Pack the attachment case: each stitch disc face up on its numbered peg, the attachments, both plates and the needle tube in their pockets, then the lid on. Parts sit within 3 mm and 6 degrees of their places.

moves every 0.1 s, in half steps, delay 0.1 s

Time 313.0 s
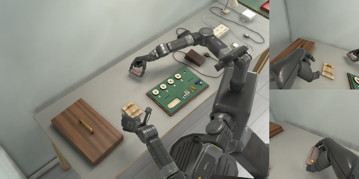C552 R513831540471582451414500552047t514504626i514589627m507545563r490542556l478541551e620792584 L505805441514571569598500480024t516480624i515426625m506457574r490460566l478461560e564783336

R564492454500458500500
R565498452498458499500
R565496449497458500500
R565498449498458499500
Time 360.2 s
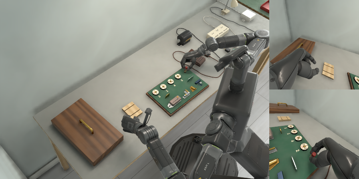C552 R593835554483592464403492524008t516534624i524556625m507559625r490543556l478541551e702783573 L505805440514571569598500480007t515469625i515437625m506456574r490459566l478460559e565785336

R499500502
hold
R500500500
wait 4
R497500500
hold
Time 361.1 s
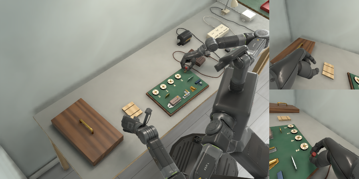C552 R593835555483592464403492524008t516534624i524556625m507559625r490543556l478541551e702783573 L505805440514571569598500480007t515469625i515437625m506456574r490459566l478460559e565785336

hold
hold
R500500500507500498500
R498498499511500496500
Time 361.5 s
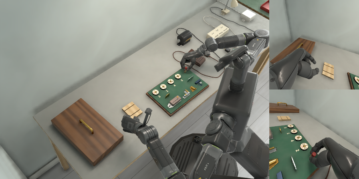C552 R593836555483592464403492524008t516534624i524556625m507559625r490543556l478541551e702783573 L505805440514571569598500480007t515469625i515437625m506456574r490459566l478460559e565785336

R498498499515500494500
R497498497515500494500
R498498499512500495500
R498498499508500496500
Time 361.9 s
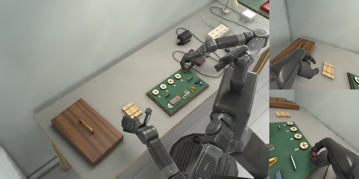C552 R593836555486595472403493523008t516534624i524556625m507559625r490543556l478541551e700783574 L505805440514570569598500480007t515469625i515437625m506456574r490459566l478460559e565785336

hold
hold
hold
R500502497514498493500
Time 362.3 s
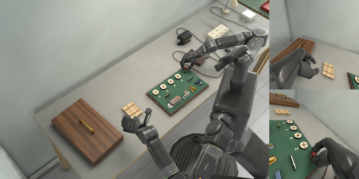C552 R593836555488596476403494523008t516534624i524556625m507559625r490543556l478541551e699783575 L505805440514570569598500480007t515469625i515437625m506456574r490459566l478460559e565785336

R495502496524498489500
R494500498519500492500
hold
hold
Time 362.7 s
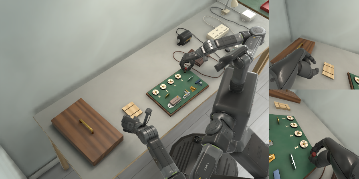C552 R592836555493599486403496522008t516534624i524556625m507559625r490543556l478541551e695782578 L505805440514571569598500480007t515469625i515437625m506456574r490459566l478460559e565785336

hold
R500500500
hold
R500500500498494499500
R502498501497490500500
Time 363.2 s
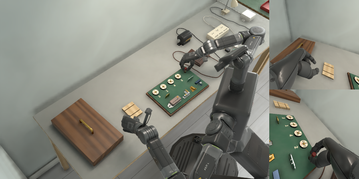C552 R592836555493599487403496522008t516534624i524556625m507559625r490543556l478541551e695782578 L505805440514570569598500480007t515469625i515437625m506456574r490459566l478460559e565785336

R502498501496486499500
R502498501494484501500
R500498500496482502500
R500498503496482502500
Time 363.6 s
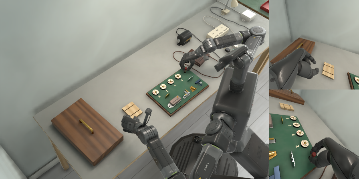C552 R593836555495599484401497515008t516534624i524556625m507559625r490543556l478541551e695782578 L505805440514570570598500480007t515469625i515437625m506456574r490459566l478460559e565785336

R499498502494482501500
R500500503494482501500t499510497i499497499
R500500500494482501500
R500498500496482502500
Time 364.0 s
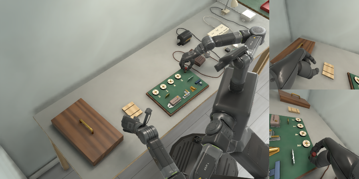C552 R593836555496598480400496500008t516534624i524556625m507559625r490543556l478541551e695782578 L505805440514570569598500480007t515469625i515437625m506456574r490459566l478460559e565785336

R500498500496482502500
R500498500494482501500
R500498503494482501500
R500498503496484502500
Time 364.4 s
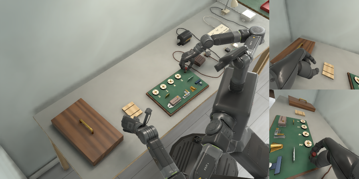C552 R593836555498597476401495488008t515534624i524556625m507559625r490543556l478541551e694782579 L505805440514570569598500480007t515469625i515437625m506456574r490459566l478460559e565785336

R500498500497488500500
R500498500497492500500
R500498500
hold
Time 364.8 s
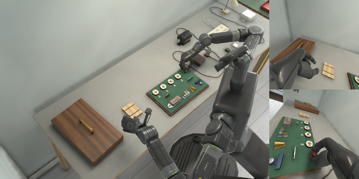C552 R593836555500596474402494479008t515534624i524556625m507559625r490543556l478541551e693782579 L505805440514571569598500480007t515469625i515437625m506456574r490459566l478460559e565785336

hold
hold
R499500494514498499500
R500500490528498500500
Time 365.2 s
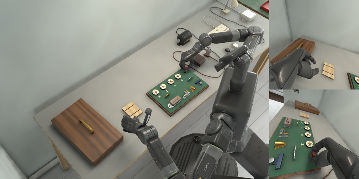C552 R593836555500596474403494479008t515534624i524556625m507559625r490543556l478541551e693782579 L505805440514571569598500480007t515469625i515437625m506456574r490459566l478460559e565785336

R500500487536498501500
R499500489533500501500
R498502493523500501500
R500506497
